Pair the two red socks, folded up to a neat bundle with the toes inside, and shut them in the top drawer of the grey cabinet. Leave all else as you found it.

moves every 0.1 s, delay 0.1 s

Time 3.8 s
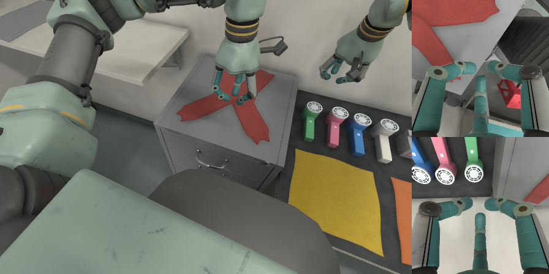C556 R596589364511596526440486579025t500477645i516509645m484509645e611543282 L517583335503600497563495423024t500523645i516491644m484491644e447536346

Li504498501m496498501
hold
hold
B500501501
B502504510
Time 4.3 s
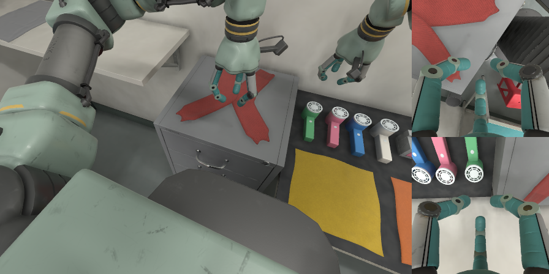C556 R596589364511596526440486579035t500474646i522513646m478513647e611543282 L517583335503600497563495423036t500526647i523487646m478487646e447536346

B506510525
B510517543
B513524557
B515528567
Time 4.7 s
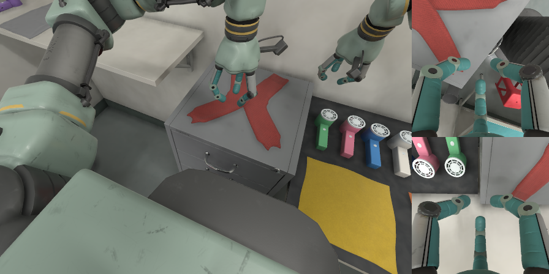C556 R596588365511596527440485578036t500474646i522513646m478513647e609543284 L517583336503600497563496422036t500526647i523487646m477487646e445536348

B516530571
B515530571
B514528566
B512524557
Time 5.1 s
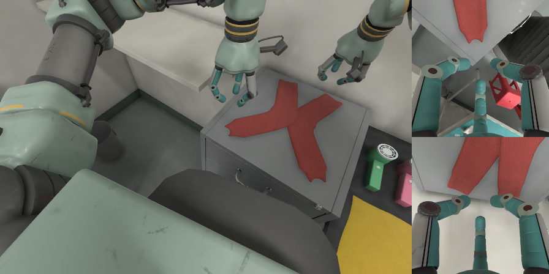C556 R596589364511596526440486579036t500474646i522513646m478513647e613543277 L517583335503600497563495423036t500526647i523487646m477487646e451536345

L501498497500500500500 B510518544
B506511528
hold
hold
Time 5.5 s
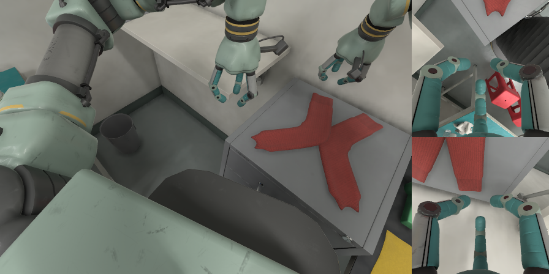C556 R597588363512596526440486579036t500474646i522513646m478513647e613543280 L518583334504600496563495423036t500526647i523487646m477487646e449536345

hold
hold
hold
hold
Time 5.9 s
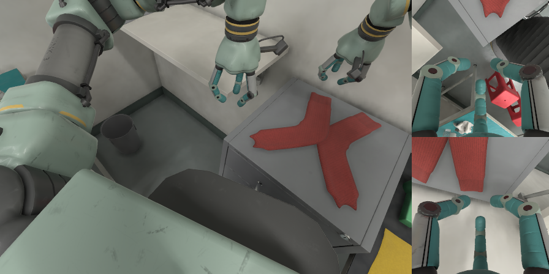C556 R596588364511596527440485579036t500474646i522513646m478513647e611543283 L517583335503600497563495423036t500526647i523487646m477487646e446536347

R498499500
hold
hold
hold
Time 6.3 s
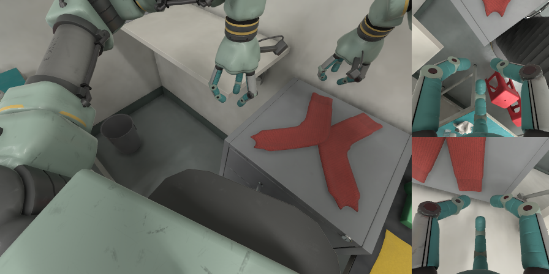C556 R596589364511596526440486579036t500474646i522513646m478513647e611543282 L517583335503600496563495423036t500526647i523487646m477487646e447536346

hold
hold
R505509505 L507506498
R511520512 L516513497
R518535521 L529524496
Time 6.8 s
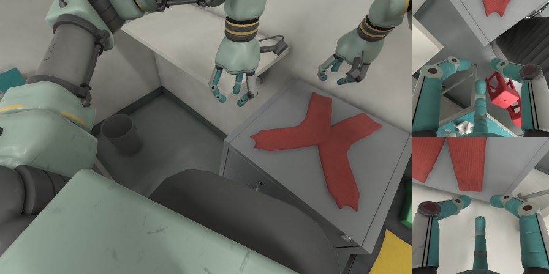C556 R596589364511596526440486579036t500474646i522513646m478513647e611543282 L518583335504600497563495423036t500526647i523487646m477487646e447536346

R523544527 L538531496
R523544526 L544537496
R520537522 L546539496
R513523513 L546539495
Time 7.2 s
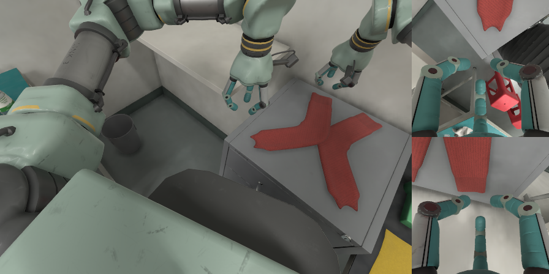C556 R601599371511596526440486579036t500474646i522513646m478513647e606550287 L526590335503600496563495423036t500526647i523487646m477487646e457541347

R507512506 L544537495501501499500
L538532495
L531525496
L519516497
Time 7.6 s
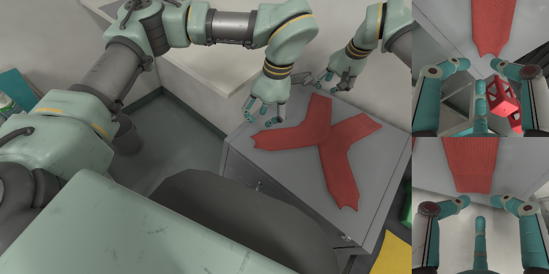C556 R605607376511596526440486579036t500474646i522513646m478513647e602554289 L541603333503600497563495422036t500526647i523487646m477487646e470548346

hold
L503502499500500500500
hold
hold
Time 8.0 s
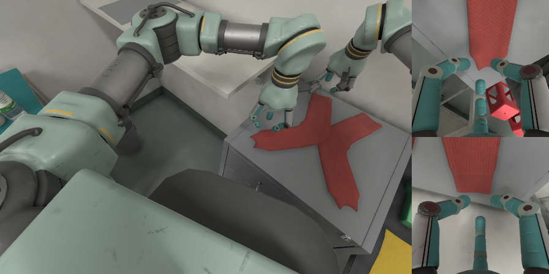C556 R606607376511596526440486579036t500474646i522513646m478513647e602554289 L546608333504600497562495422036t500526647i523487646m477487646e474551345

hold
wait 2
R499509498 L500509497
R499520497 L500520496500499500500e502521499
R500529497 L501530495e501526499
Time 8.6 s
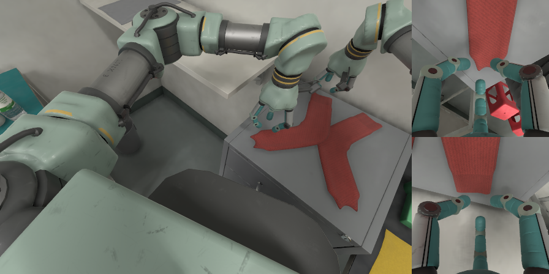C556 R606607376511596526440485579036t500474646i522513646m478513647e602554289 L546608333503600497562495422036t500526647i523487646m477487646e475551345

R500531497 L501532495500498500500e503527498
R500527497 L500528496
R499521497 L500522497
R499513498500500500500 L499513498
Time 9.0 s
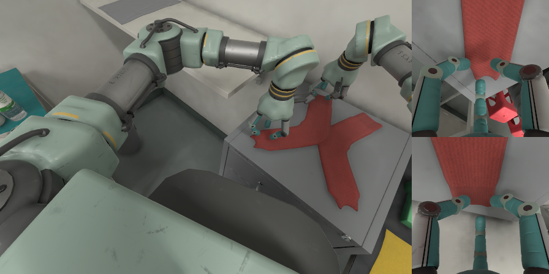C556 R606617375511596526440486579036t500474646i522513646m478513647e602559289 L547617332503600497564495423036t500526647i523487646m477487646e475558344

L499507499
hold
hold
hold
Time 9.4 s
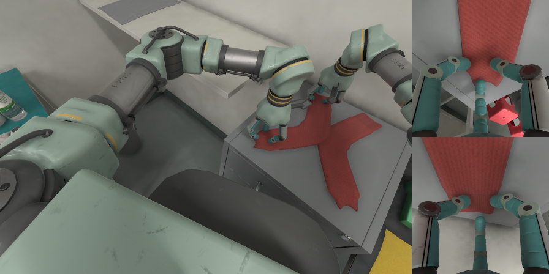C556 R606620375511596526440486579036t500474646i522513646m478513647e601562289 L547621332503600497564495423036t500526647i523487646m477487646e475561344

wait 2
R499500498 L499500499
R499501498 L499501499
hold
R499501498
hold
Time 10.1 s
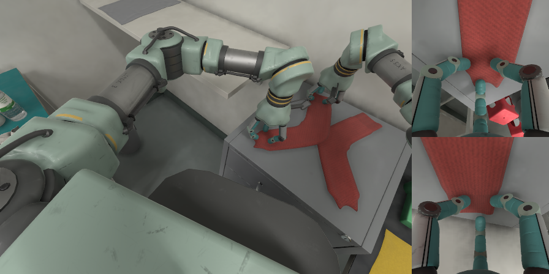C556 R606621376511596526440486579035t500474646i522513646m478513647e601562289 L547621332503600497564495423036t500526647i523487646m478487646e475561344

Rt500499501
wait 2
Rt500504500i496498500m505497500 L500500500t500494500i496502501m503502501
R498500498t500505500 L500501500i496502500
Rt500505500i496498500m505497500 Lt500494499i496502500m504502500
Rt500504500i496497500m505497499 Lt500494500i495503500m504502500
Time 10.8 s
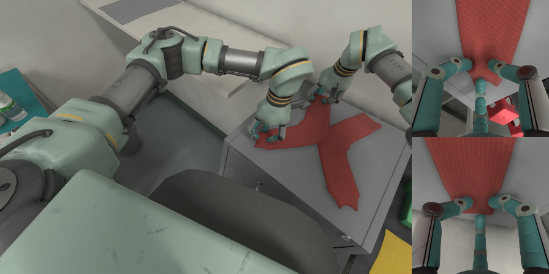C556 R606621376511596526440486579027t500479646i519511646m481511647e601562289 L547621332503600497564495423028t500521647i520489647m480489647e476561344

Rt500504500m505497499 L500501499t500495500m504502500
Rt500504500i496497500m504497500 Lt500495500i496502500m504502500
Rt500504500i496498500m504498500 Lt500494499i496502500m504502500
Rt500504500i496498500m504498500 Lt500495500i496502500m504502500
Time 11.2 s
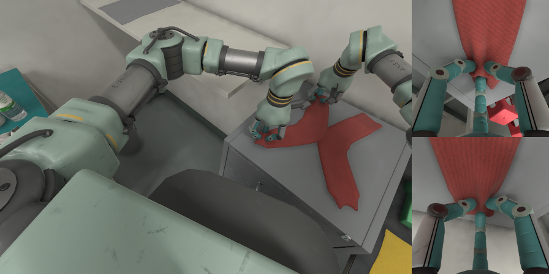C556 R606621375511596526440486579016t500484646i515509646m486508646e602562289 L547621332503600497564495423017t500515647i515492646m485491646e476561344

Rt500504501i496498500m504498500 Lt500495500i496502500
Rt500504501i496497500m504498500 Lt500495500i496502500m503502500
Rt500504500i496497500m504498500 Lt500495500i496502500m503502500
Rt500505500i496497500m504497500 Lt500495500i496502500m504502500
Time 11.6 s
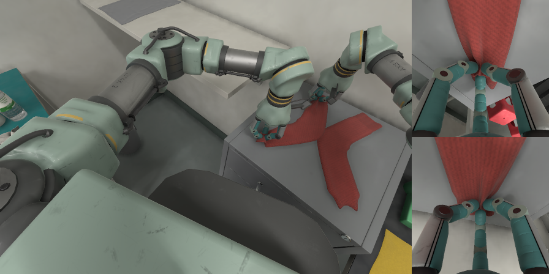C556 R606621375511596526440486579006t500490647i511506647m491505647e602562289 L547621332503600497564495423008t500509647i511494647m488493646e476561344

Rt500505500i495497500m504497500 Lt500495500i495502500m504502500
Rt500506499i494497499m505497499 Lt500499499i495503499m504503500
Rt500502499i493496499m506496499 Li498501499m505504500
Ri497497498m507496498 Lt500496498i497502498m502502498
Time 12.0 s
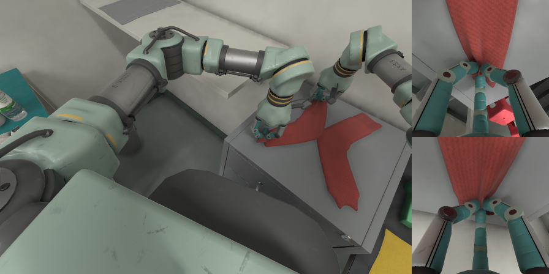C556 R606621375511596526440486579003t500491648i509506649m492505648e602562289 L547621332503600497564495423005t500508648i510494648m490494648e476561345

Rt500510495i489493493m511493493 Lt500484492i483509489m515509489
R499498498t500522488i475485481m524486481 L500500499t500474484i470517477m528516477
R499489497500502501500t500531479i464479467m535480466 L501490499500497500500t500468477i463521466m535521467
R500477495500504502500t500532476i462478462m537478462 L503477498499493499500i464522466
R501462494501506503500i462477463 L507461496499488499500
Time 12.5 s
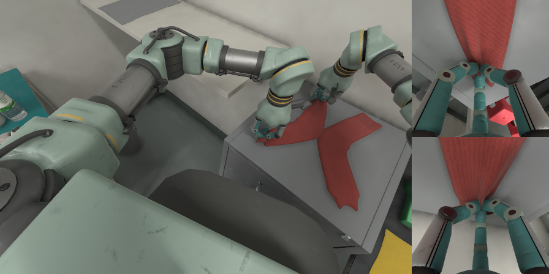C556 R606621375511596526440486579001t500492647i508506648m494504648e602562289 L547621332503600497564495423003t500506647i509494647m491493647e476561344

R502450491501508504500 L510449492498484499500
R505444489501510504500t500531477m536478463 L513443489498481499500
R507442488501511505500 L515441486498479499500
R509442487501512505500 L517441484498477499500e520474493
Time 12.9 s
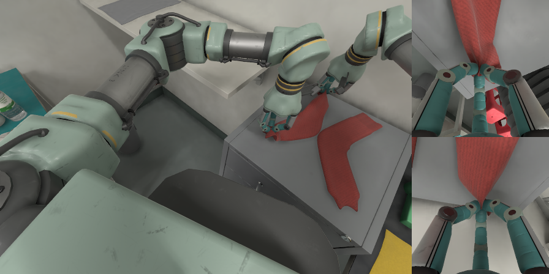C556 R606608373510596526447483583000t500493647i508506648m494505648e605555287 L550608330505600496574494433002t500506647i508494647m491493647e478554344

R511444486501512505500 L518443482498477499500e522473491
R511449487501511505500 L517449481498478499500e520478491
R510456488501510504500 L515456483498481499500
R507469491501507503500 L510470488
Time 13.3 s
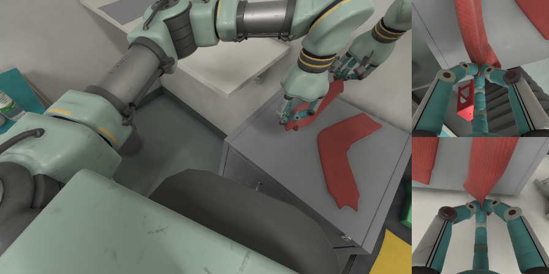C556 R610591370508596526458480589000t500493647i508506648m495505648e608545284 L555591326507600495588492453002t500506647i508494647m491493647e484545342

L505483493499493500500
hold
hold
R499498499 L499498499
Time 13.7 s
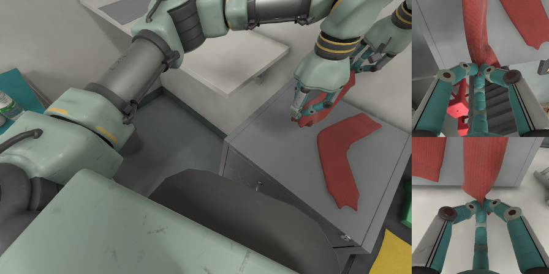C556 R612584368507596526464478591000t500493647i508506648m495505648e609541283 L558584323508600495593491463002t500506647i508494647m491493647e487541340

hold
hold
hold
L498499499
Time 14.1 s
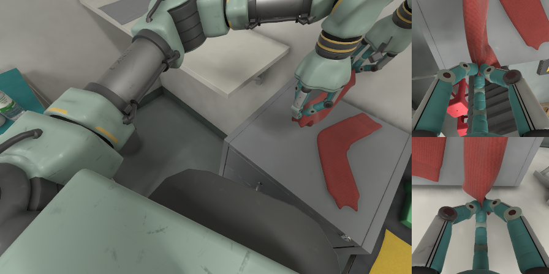C556 R612584368507596526464478591000t500493647i508506648m495505648e609541283 L558584323508600494593491464002t500506647i508494647m491493647e487541340

hold
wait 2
R499500498501500502500 L498500499503499502500
R500502499503501504500 L498502498507497506500
R500504499505501507500 L499504497511496510500
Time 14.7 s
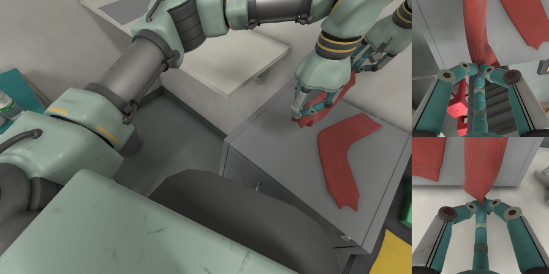C556 R612584368507596526464478591000t500493647i508506648m495505648e609541283 L558584323508600495593491463002t500506647i508494647m491493647e487541340

R501506499506501508500 L500505496514495513500
R501507498507501509500 L500506496515495515500
R501507499508501509500 L499507497516494516500
R501507499508502510500 L498507497516494516500
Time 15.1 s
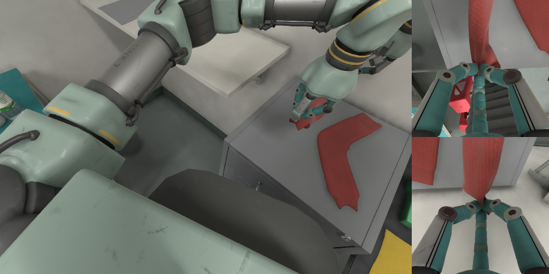C556 R612586368500595531467470590000t500493647i508506648m495505648e613545280 L558586322495600507594507468002t500506647i508494647m491493647e493535336

R500507499508502510500 L498507497516494515500
R501506499507502509500 L498506497514495514500
R501504499506501507500 L499506497512496512500
R500503499504501505500 L499503498508497508500
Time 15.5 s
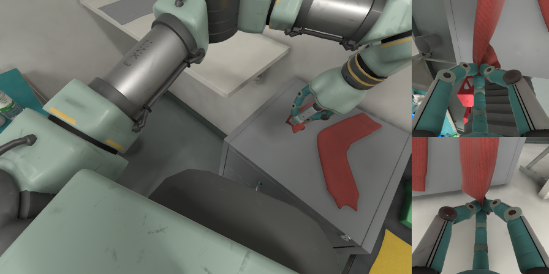C556 R612589369491592539472460587000t500493647i508506648m495505648e617550277 L557588322478595522593527476002t500506647i508494647m491493647e503529329

hold
hold
hold
L498499499501500500500
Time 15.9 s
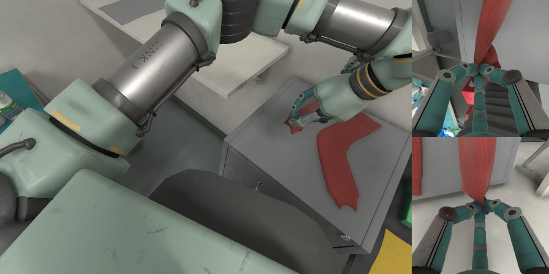C556 R612590369487590542475456586000t500494647i508506648m495502647e618553275 L557589322471591528592535481002t500506647i508494647m491493647e507528326

hold
hold
hold
R498498499
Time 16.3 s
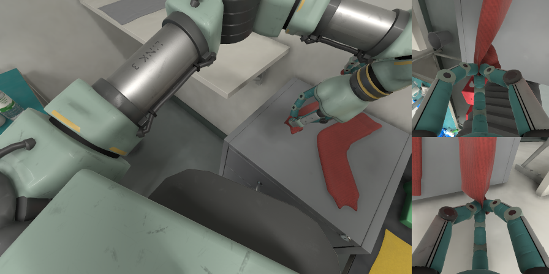C556 R613590369487590542475456586000t500494647i508506648m495502647e618553275 L557589322471591529592535481002t500506647i508494647m491493647e507528325

R497498500 L498499500
R496498500
hold
hold
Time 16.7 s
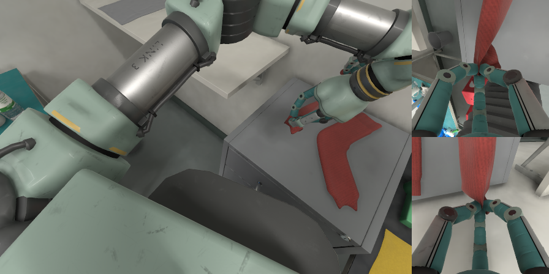C556 R612590369487590542475456586000t500494647i508506648m495502647e618553275 L557589322471591529592535481002t500506647i508494647m491493647e507528325

hold
R500509497499501500500 L501510496501498499500
R503520495499503500500 L504521493502495497500
R508529490498505501500 L512529486503491495500
R513531486498507501500 L519530480504488493500
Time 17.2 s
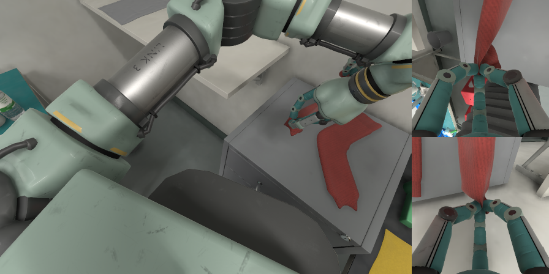C556 R612591369487590542475456586000t500494647i508506648m495502647e619554275 L557591322471591529592535482002t500506647i508494647m491493647e508530325

R517526482498508502500 L526526472503486491500e524534487
R520521479498508502500 L530521468501486489500
R522516477498508503500 L532517466498485487500
R522515476498508503500 L533515466496485485500
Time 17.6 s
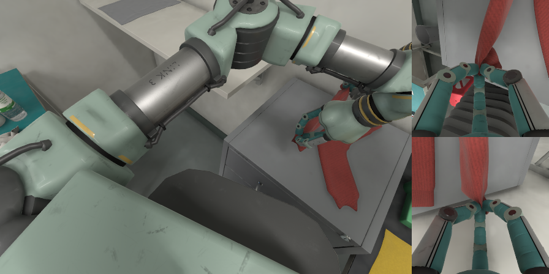C556 R617601364489591541483458589000t500494647i508506648m494502647e622560271 L565601315475593528596528496002t500506647i508494647m491493647e514539322

R521514477498509503500 L532514468493485484500
R520515478498508502500 L531515470492485483500
R519515479498508502500 L529515471490486483500e507529495
R518515480498507502500 L529516472489486483500
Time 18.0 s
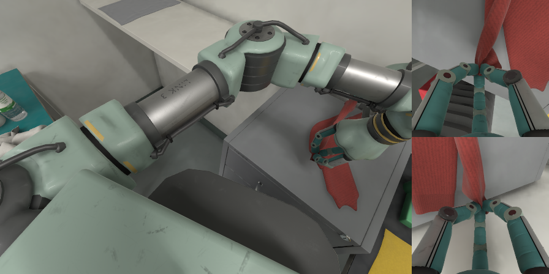C556 R624606358490591540492459591000t500494647i508506648m494502647e626563265 L575606305486597520599513510002t500506647i507494647m492493647e518548319

R518516480498507502500 L527516474489487484500
R516516481498506502500 L526517475489488486500e503527495
R516516482498506502500 L524517477490489487500
R514516483498506502500 L523517478490490488500
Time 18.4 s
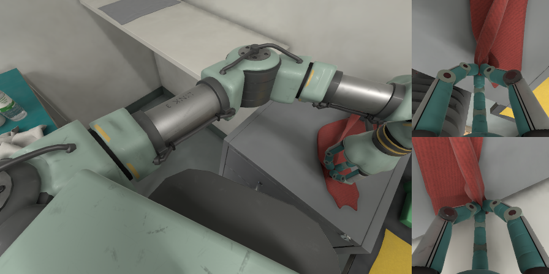C556 R630611352491592539500461592000t500494647i508506648m494502647e629566259 L585611297500600508597498524002t500506647i507494647m492493647e519557318

R513515484498506502500 L521516479491491489500
R511514486 L519515481492492490500e501522494
R507509490499503501500 L513510486494494492500e501514496
R504504494
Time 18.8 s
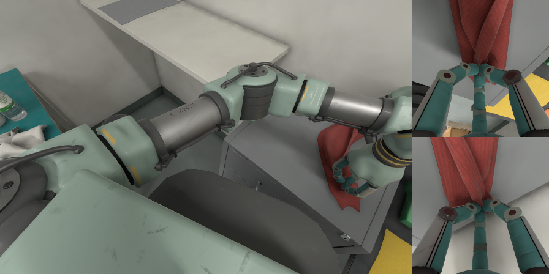C556 R635616347491592537506463593000t500494647i508506648m494502647e631568255 L592616290511599499593490534002t500506647i507494647m492493647e520564316

hold
hold
hold
hold
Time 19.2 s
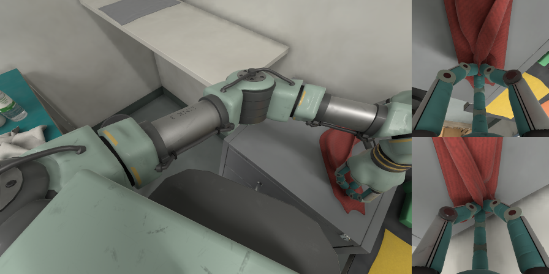C556 R636618346491592537508464593000t500494647i508506648m494502647e631569254 L594618288516599496592487537002t500506647i507494647m492493647e520566316

hold
hold
R499498499
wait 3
R499498499
hold
Rt500526481i466479468m532482469 Lt500474481i469520471m531520472
R500498498t500508492i484489485m514493486 L499498500t500492491i486510487m514511487
R500497497t500486499i508503497m490507498 Lt500514499i508497498m493498498
R500497496t500478500i517508499m481512500 L499497500t500521500i517492500m484493500
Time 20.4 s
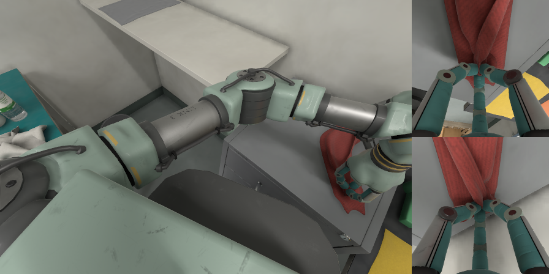C556 R637618346491592537508464593000t500493646i508506647m494502647e631569254 L594618288516599496592487537002t500507646i508494646m492493646e520566316

R500496496t500476502i519510501m477515502 L499496499t500522502i519489502m482490502
Rt500487501i513507502m486509502 Lt500512501i513493502m487493502
R500497497t500497501i505503501m495503501 L498496499t500503500i504497501m496497501
R500497497t500501500 Lt500499500
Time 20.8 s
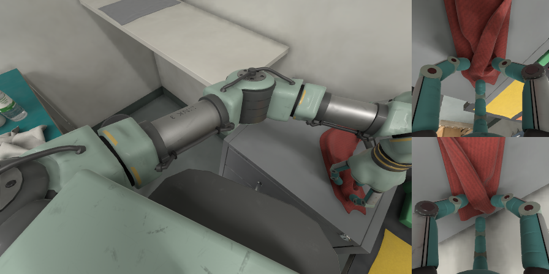C556 R637617345491592537508464593042t500470646i525514646m475515646e632569253 L595618288516599496592487537041t500529647i524486646m476486646e520566316

R502494492 L497489500i499501500m501501500
R505490483500499499500 L494476502t500499500m501501500
R505483476500495498500 L486462506500497500500
R500476473499489497500 L475453513500492500500
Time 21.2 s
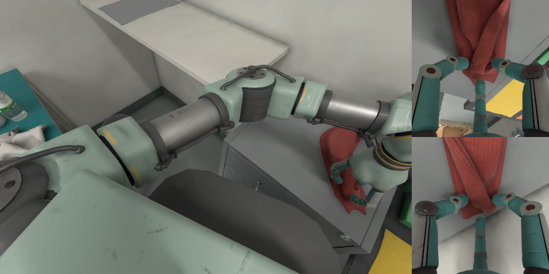C556 R638616343491592537507464593043t500471646i526515647m475515647e632569252 L594616288516599496592487537041t500528647i525486647m476486646e520564317

R493471474499482496500 L463456519499485500500
R487469477499478495500 L454466524499479500500
R484470479498476494500 L448478527498476500500e461499534
R483473479498475494500 L446485528499474500500
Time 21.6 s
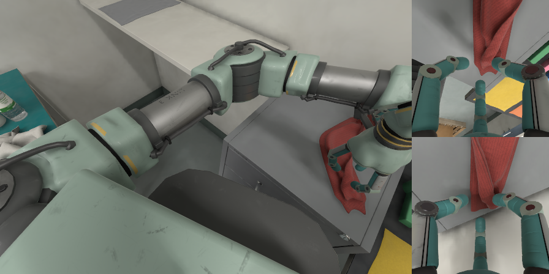C556 R638609336489593535493464593043t500471646i526515647m475515647e636564246 L585603294516599498587487548040t500528647i524486647m476486646e513557325

R482477478498475494500 L446488528498473500500
R482481477498475494500 L446489528499473500500
R482487476498475494500 L446489528499473500500
R481492476498475494500 L445489528499473501500
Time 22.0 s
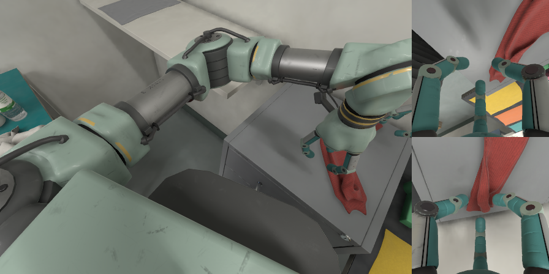C556 R633602329487594530466467588043t500471646i526515647m475515647e638559241 L570599302517599501570487570040t500528647i524486647m476486646e500557334

R480496476498475494500 L445489528498473501500
R480498476498475494500 L445489528498473500500
R480499476498475494500 L446489528498473500500e451503518
R480499476498475494500 L446490528499473500500e450503516
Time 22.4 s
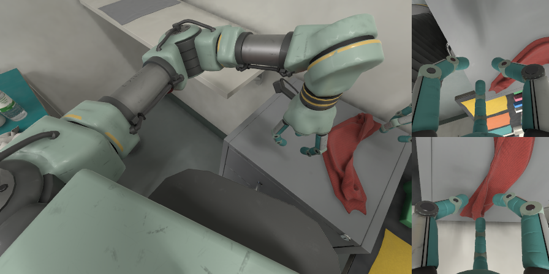C556 R628600322486596525442472577043t500471646i526515647m475515647e639557238 L553596311516599504547489587040t500528647i524486647m476486646e485557342

R479499476498475495500 L446490528499473501500e449497514
R480499476498475495500 L446490528499473501500e448493512
R480499475498475494500 L446489528499473500500e445490510
R479499475498475494500 L446489528499473500500e446492507
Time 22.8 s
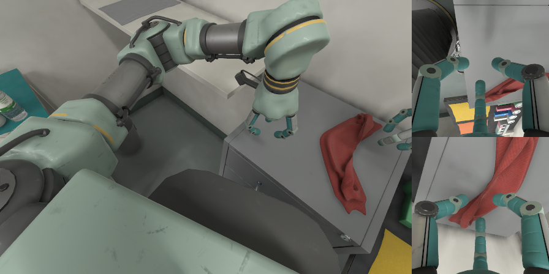C556 R622601314486597519423477559043t500471646i526515647m475515647e640556234 L537593319515599507521490597040t500528647i524486647m476486646e470557346

R479499475499475494500 L446489528499473500500
R479499476499475494500 L446489528498473500500
R480499476498475494500 L450490526499475500500
R480499476498475494500 L457491522499479500500e455491498
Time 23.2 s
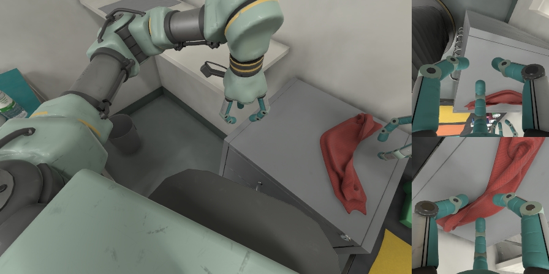C556 R616601307488598515409483537043t500471646i526515647m475515647e641554231 L521590328513599510492491599040t500528647i524486647m476486646e453555348

R480499475498476494500 L468493516499485500500e466490498
R480499475498475494500
R480500475498475494500 L490497504500495500500
R480500476498475494500
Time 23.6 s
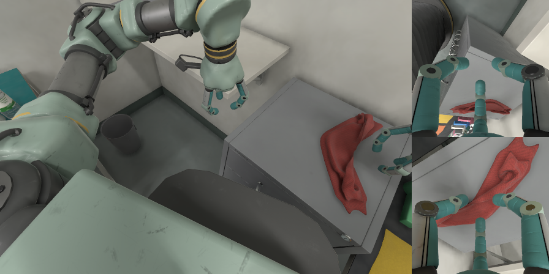C556 R611601299491599510401490512043t500471646i526515647m475515647e642552228 L510588334511599511473493596040t500528647i524486647m476486646e441553347

R480499476498475494500
R480499475498475494500 L499499500500500500500
R479500475498475494500
R479502475498476494500 L499499499
